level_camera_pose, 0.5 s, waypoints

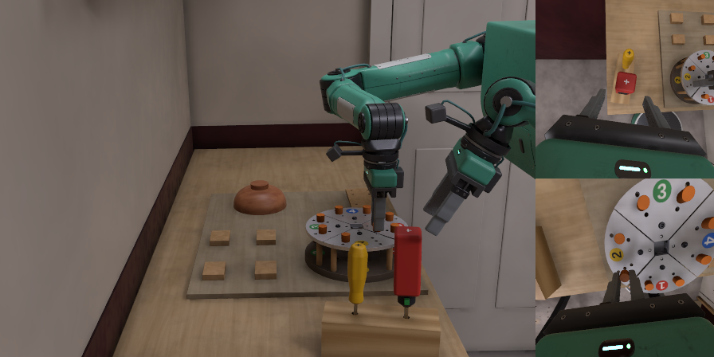R 211 506 1195, 0 100 0, 0 0 100, 17. L 250 383 926, -48 87 9, 19 0 98, 70. Base. Camera 635, -1 32 95, 100 2 0
R553626549500600500500500600017 L563596481452587509519500598070 B500500500

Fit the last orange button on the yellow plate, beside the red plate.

R553627549499600499500501600000
